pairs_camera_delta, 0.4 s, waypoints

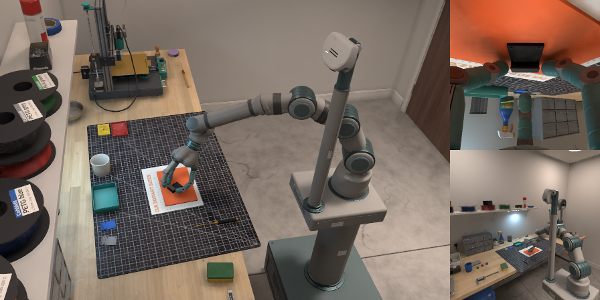R -228 146 1891, -49 86 12, 36 33 -87, 55, tips 0 -37 179, 32 19 179, -32 19 179. Camera 1379, 4 -76 -64

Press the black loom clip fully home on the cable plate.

position x=+2 y=-10 z=-6 rotation rx=+0.6 ry=-0.2 rz=+0.2 grip=+1 index index_x=+0 index_y=+0 index_z=+0 middle middle_x=+0 middle_y=+0 middle_z=+0
